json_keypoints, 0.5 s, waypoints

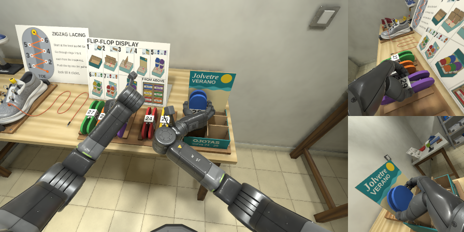R 545 -94 1004, 98 -12 -18, -11 -99 5, 74, tips 16 2 124, 24 91 126, 7 92 125, -10 42 57, -22 41 52. L 572 232 934, 43 -5 -90, -11 -99 0, 33, tips 16 -23 124, 24 -71 125, 7 -71 125, -10 -42 56, -22 -41 51. Base. Head 0 48. Camera 72 1 1463, 67 0 -75, 0 -100 0
{"right": {"points": [427.7, -79.1, 1025.5, 550.2, -46.9, 1001.6, 539.5, -140.3, 1006.2], "thumb": [16.0, 2.2, 124.4], "index": [24.0, 91.1, 125.5], "middle": [6.5, 91.6, 125.3], "ring": [-9.8, 42.1, 56.7], "little": [-22.2, 41.3, 52.1]}, "left": {"points": [520.4, 237.8, 1042.7, 568.7, 205.7, 934.4, 574.7, 258.5, 934.4], "thumb": [15.6, -22.7, 124.3], "index": [23.6, -70.7, 125.4], "middle": [6.7, -71.1, 125.0], "ring": [-10.3, -41.9, 56.3], "little": [-21.8, -41.1, 51.1]}, "base": [0.0, 0.0, 0.000], "head": [0.000, 0.837]}

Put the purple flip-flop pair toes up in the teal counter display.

{"right": {"points": [426.5, -79.1, 1026.2, 549.0, -46.5, 1002.4, 538.3, -140.4, 1006.9], "thumb": [15.0, 2.2, 124.4], "index": [24.0, 91.3, 125.5], "middle": [6.5, 91.8, 125.3], "ring": [-9.8, 41.1, 60.7], "little": [-21.6, 40.4, 57.1]}, "left": {"points": [519.5, 238.5, 1099.7, 568.9, 212.6, 991.7, 573.4, 251.3, 991.5], "thumb": [15.6, -36.8, 121.7], "index": [22.6, -62.4, 124.0], "middle": [6.5, -65.0, 123.4], "ring": [-9.6, -41.4, 56.4], "little": [-21.1, -40.3, 51.8]}, "base": [0.1, -0.1, 0.000]}
